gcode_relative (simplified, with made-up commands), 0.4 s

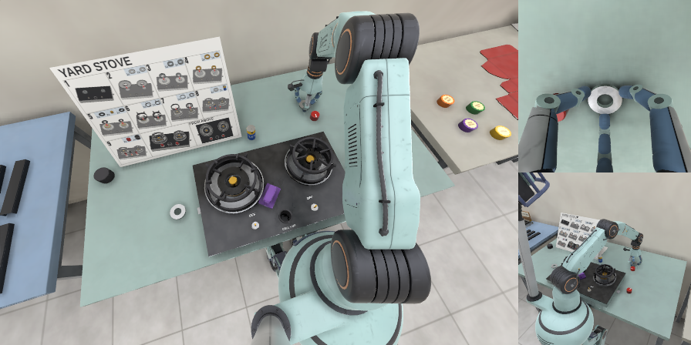R 572 -190 15, 0 0 -100, 89 -46 0, 49, tips 0 -32 147, 28 16 147, -28 16 147. Base. Head -17 66. Camera 32 193 664, 39 -12 -91, -30 -96 0

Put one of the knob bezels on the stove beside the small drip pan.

G91 G1 X0.5 Y0.3 Z5.6 A0.0 B0.0 C0.0 S31.9
M100 (thumb) 0.0 1.5 -1.5
M100 (index) -2.2 -1.7 -1.5
M100 (middle) 1.8 -1.7 -1.6
